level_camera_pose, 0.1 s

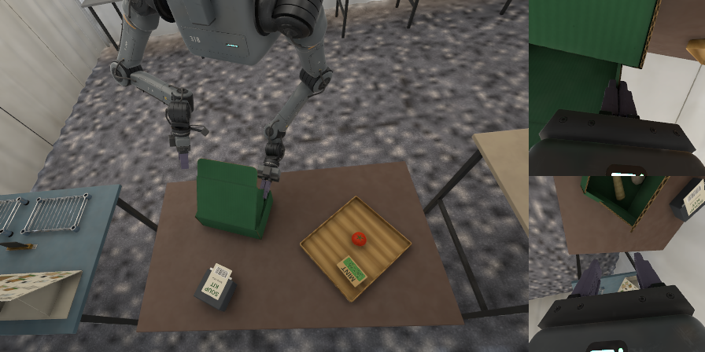R -445 804 598, -24 89 -39, 42 -27 -87, 60. L -146 960 501, -29 26 -92, 96 3 -29, 6. Base. Camera 1107, -12 84 52, 99 14 0
R389701399476589461542473413060 L464740375471526408596503471006 B500500500

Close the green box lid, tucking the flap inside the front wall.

R393698393477591465527471408060 L463740375470527408595503470005
